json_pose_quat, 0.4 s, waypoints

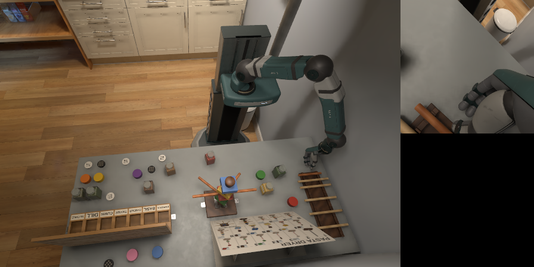R 467 326 51, 57 0 -82, -82 -6 -57, 18, tips 15 31 124, 21 63 126, 4 63 126. Base. Camera 849 -337 1115, -51 8 -86, 10 99 3
{"arm": {"position": [0.467, 0.326, 0.051], "rotation": [0.206, -0.694, 0.654, -0.217], "gripper": 0.018, "thumb": [0.015, 0.031, 0.124], "index": [0.021, 0.063, 0.126], "middle": [0.004, 0.063, 0.126]}, "base": [0.000, 0.000, 0.000]}

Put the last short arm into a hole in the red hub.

{"arm": {"position": [0.493, 0.322, 0.039], "rotation": [0.208, -0.691, 0.658, -0.217], "thumb": [0.015, 0.030, 0.124], "index": [0.021, 0.064, 0.126], "middle": [0.004, 0.064, 0.125]}, "base": [0.000, 0.000, 0.001]}
